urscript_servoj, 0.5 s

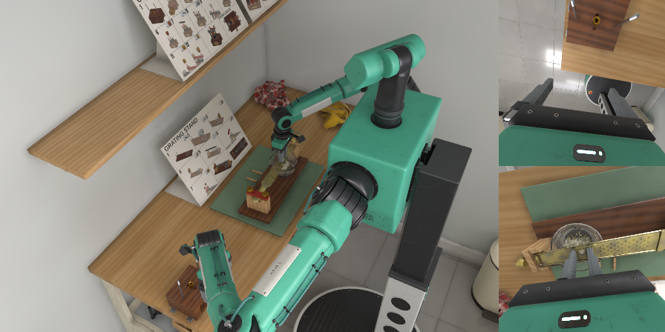R joints 51 51 -78 103 62 -77 -131, 515 -280 114, 0 0 -100, -6 100 0, 21. L joints 31 82 -58 126 68 -74 46, 379 405 201, -1 0 -100, 1 -100 0, 110. Torso joints 841. Base. Camera -179 1010 1483, 40 -60 -69, -86 -51 -6
servoj([0.8814, 0.8987, -1.3550, 1.7928, 1.0804, -1.3443, -2.2922]) # right
rq_move(206) # right
servoj([0.5480, 1.4289, -1.0174, 2.2062, 1.1888, -1.2835, 0.8015]) # left
rq_move(0) # left
set_torso([0.841])
set_base([0.000, 0.000, 0.0000])

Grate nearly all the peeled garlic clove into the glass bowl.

servoj([0.8785, 0.8968, -1.3566, 1.7898, 1.0780, -1.3417, -2.2923]) # right
rq_move(223) # right
set_base([0.000, 0.000, 0.0001])
